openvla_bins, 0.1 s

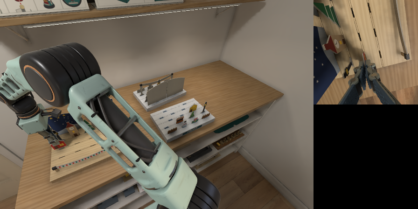R -456 164 631, 0 73 68, 44 61 -66, 2. Base. Head -27 43. Camera 636, 0 -73 -68

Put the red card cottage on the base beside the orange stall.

132 122 124 128 128 128 0 128 128 128 128 128
